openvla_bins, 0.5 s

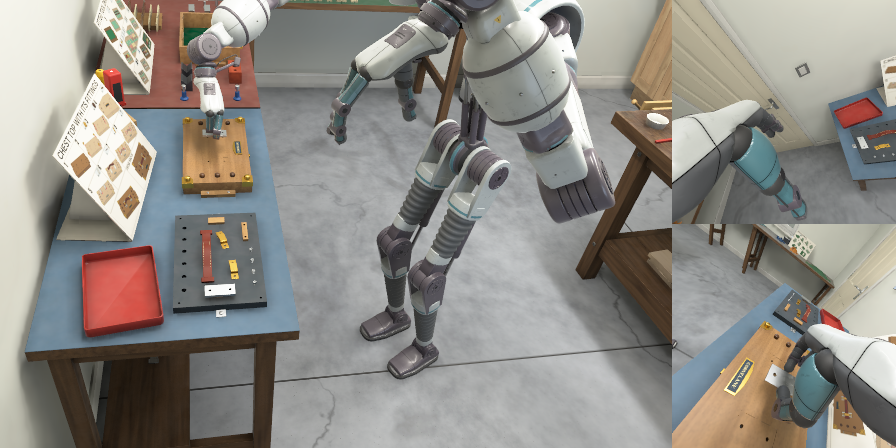R -373 -278 1851, -11 77 63, 20 64 -74, 15, tips 24 32 134, 26 80 135, 9 56 79. L 62 -170 978, -10 76 64, 86 -26 45, 119, tips 21 14 152, 30 -130 154, 6 -130 154. Base. Camera 1906, 10 -76 -64

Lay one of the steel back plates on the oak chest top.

117 119 184 128 128 128 0 128 128 128 128 128 128 128 128 128 128 128 128 128 128 128 255 128 128 128 128 128 128 128 128 128 128 128 128
